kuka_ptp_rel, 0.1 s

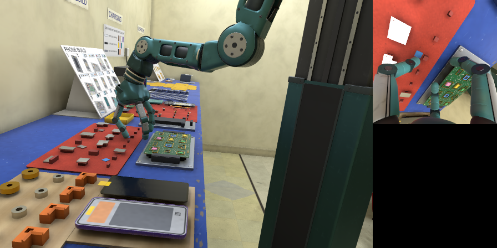R joints 52 9 83 13 -68 150, 312 -282 30, -21 9 -97, -89 39 23, 72, tips 0 -44 153, 38 22 152, -38 22 152. Torso joints 813. Base. Camera 474 456 262, -38 -89 -25, -93 37 9

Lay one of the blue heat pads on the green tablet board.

PTP_REL {A1 0.31, A2 0.21, A3 -0.37, A4 0.15, A5 0.07, A6 -0.36}
GRIP(71.4)
